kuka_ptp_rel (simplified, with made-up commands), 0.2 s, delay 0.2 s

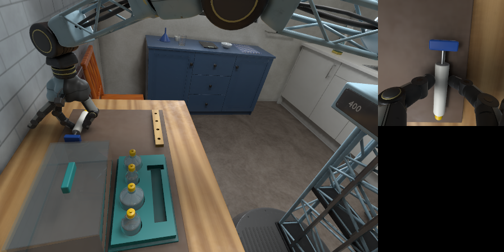R joints 10 79 -20 41 22 64 -26, 937 -269 40, -2 0 -100, 100 2 -2, 22, tips 0 -23 176, 30 125 157, 0 22 178, -30 123 158. Torso joints 637. Camera 683 320 486, -18 -79 -59, -98 12 14

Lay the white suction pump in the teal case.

PTP_REL {A1 -0.64, A2 -2.12, A3 -0.20, A4 2.79, A5 0.15, A6 -0.44, A7 1.34}
GRIP(4.1)
SET_thumb({thumb_x 0.0, thumb_y 1.8, thumb_z -0.8})
SET_index({index_x 0.0, index_y -4.6, index_z 3.4})
SET_middle({middle_x 0.0, middle_y -3.1, middle_z -1.6})
SET_ring({ring_x 0.0, ring_y -5.6, ring_z 5.2})
